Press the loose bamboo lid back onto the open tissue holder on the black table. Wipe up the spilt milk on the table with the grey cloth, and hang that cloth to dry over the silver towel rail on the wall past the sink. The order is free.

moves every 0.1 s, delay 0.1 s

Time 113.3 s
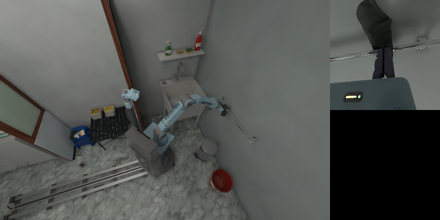C553 R654772463573564522471500596002e545706430

R500510500
R500510499
R500510499
R500510500
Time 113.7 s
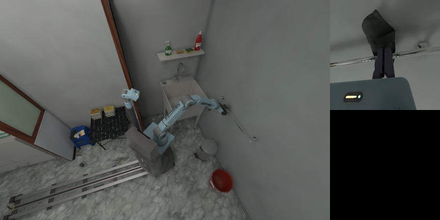C553 R654776463573564522471500596002e547707430

R500510500
R500509500
R500509500
R500509500
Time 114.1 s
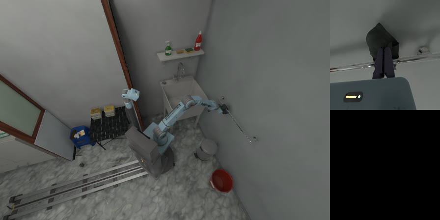C553 R654780463573564522471500596002e548709430

R500508500
hold
hold
hold
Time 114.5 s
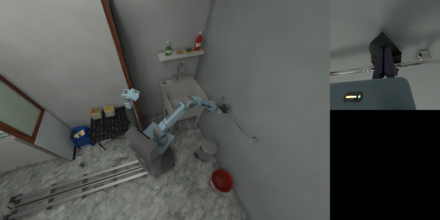C553 R654782463573564522471500596002e549709430

hold
hold
hold
hold
